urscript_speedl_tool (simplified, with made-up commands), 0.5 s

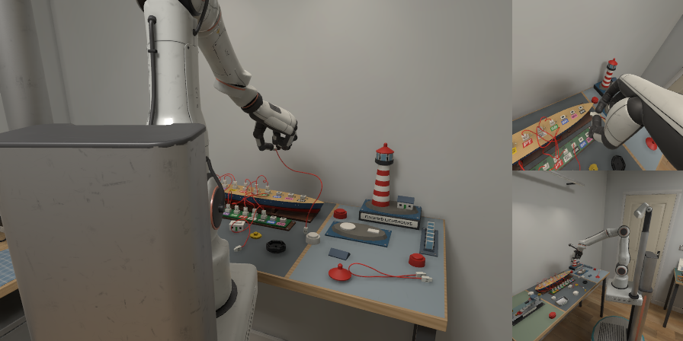R 55 268 1105, -4 92 39, 99 -2 14, 0, tips 25 52 155, 26 79 157, 9 64 90, -14 61 80, -31 59 73. Base. Camera 534, -1 29 96, 100 2 0

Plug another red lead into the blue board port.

speedl(in_tool([0.035, 0.036, 0.089, 0.40, 0.12, 0.07]), a=5)
rq_move(255)
set_thumb([0.000, -0.004, 0.000])
set_index([0.000, 0.002, 0.001])
set_middle([0.000, -0.001, 0.001])
set_ring([0.000, -0.002, 0.004])
set_little([0.001, -0.002, 0.003])
set_base([0.000, 0.000, 0.000])
